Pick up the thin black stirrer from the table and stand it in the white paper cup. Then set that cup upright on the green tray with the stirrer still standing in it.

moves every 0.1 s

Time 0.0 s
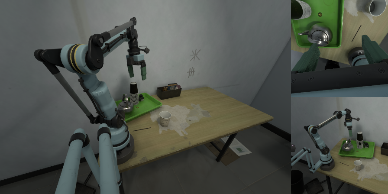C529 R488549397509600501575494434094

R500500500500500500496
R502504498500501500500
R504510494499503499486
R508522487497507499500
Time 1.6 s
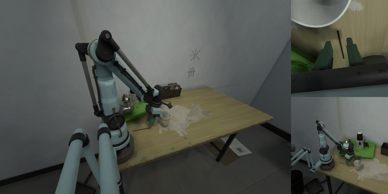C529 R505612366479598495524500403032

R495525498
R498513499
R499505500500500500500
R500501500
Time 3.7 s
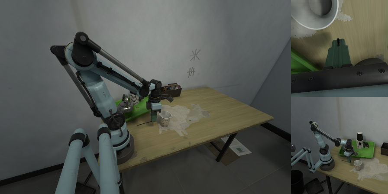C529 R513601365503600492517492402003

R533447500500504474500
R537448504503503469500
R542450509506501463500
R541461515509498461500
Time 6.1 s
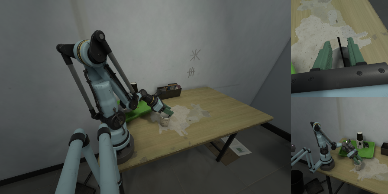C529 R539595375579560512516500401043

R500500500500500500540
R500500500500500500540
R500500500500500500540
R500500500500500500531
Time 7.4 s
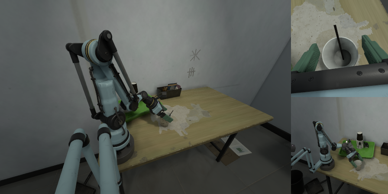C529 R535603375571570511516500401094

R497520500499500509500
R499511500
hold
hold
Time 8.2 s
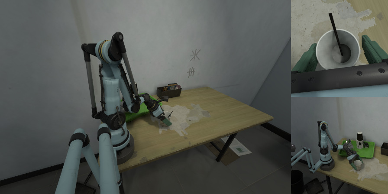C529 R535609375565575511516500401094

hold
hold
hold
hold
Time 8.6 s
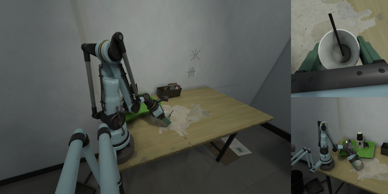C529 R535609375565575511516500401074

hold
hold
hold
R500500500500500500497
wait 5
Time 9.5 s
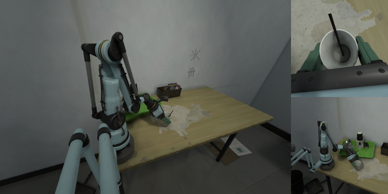C529 R535609375565575511516500401070

R499494502
R498486506500499500500
R494476516500495500500
R490470527500490500500
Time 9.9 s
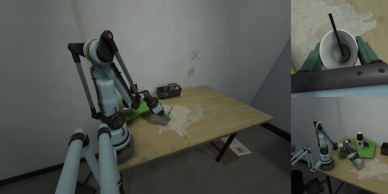C529 R534604378565575512518500402070

R485472541500483500500
R481477553500476500500
R477483561500472500500
R475487563501470500500
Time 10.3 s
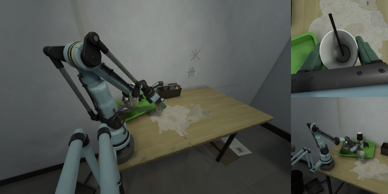C529 R526594397558576530547500412070

R474493562501471500500
R474499558501473501500
R478508551500479501500
R483515543501486500500
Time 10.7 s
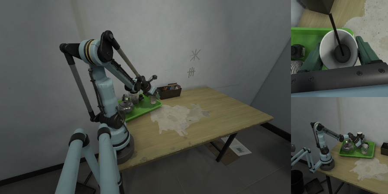C529 R516593421543576549575500434070

R489516530501493500500
R494513518500496500500
R497508508
R499503503
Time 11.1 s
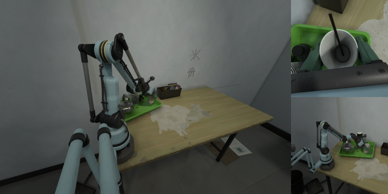C529 R513598430539576552580500440070

hold
hold
hold
R500507500
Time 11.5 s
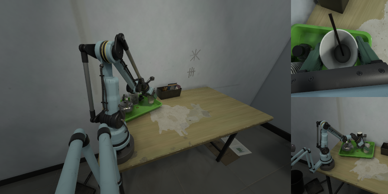C529 R513598430539576552580500440070

R500515500501500500500
R500520500
R500519500
R499516500
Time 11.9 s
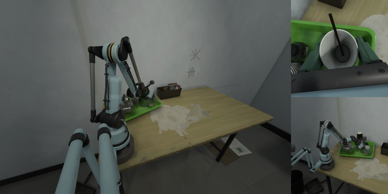C529 R513606430539575553580501440070

R499511499
R500506499
hold
hold
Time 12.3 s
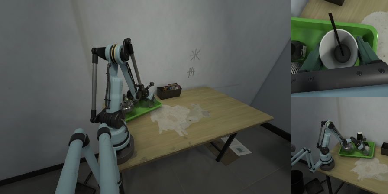C529 R513608430539575553580501440070

hold
R500500501500500500524
hold
hold
hold
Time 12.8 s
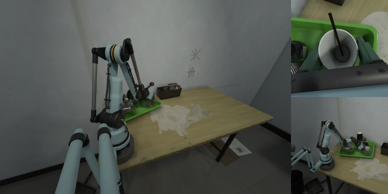C529 R513608430539575553580501440079

hold
hold
hold
hold
R499497498
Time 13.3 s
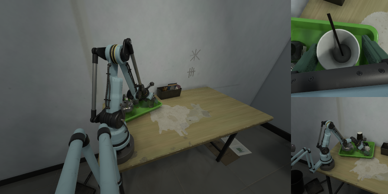C529 R513608430539575553580501440094

R497491496
R495482493
R493472490
R491464488
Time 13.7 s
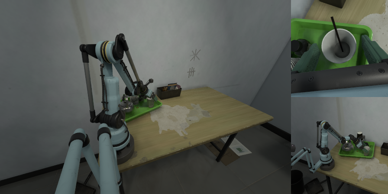C529 R510599427539575553580501440094

R490460487
R490459486
R490458486
R491464489
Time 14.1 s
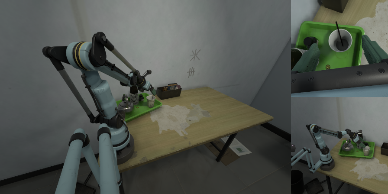C529 R506582421539575553580501440094

R494474493
R497485496
hold
hold
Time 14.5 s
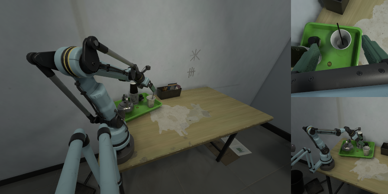C529 R505577420539575553580501440094

hold
hold
hold
hold
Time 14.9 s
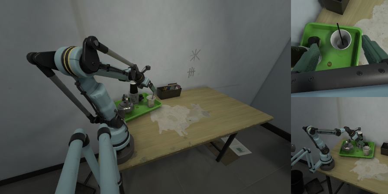C529 R505577420539575553580501440094

hold
hold
hold
hold
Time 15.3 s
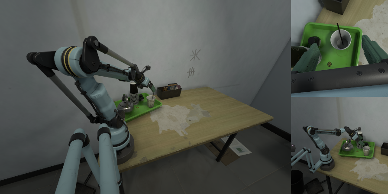C529 R505577420539575553580501440094

done
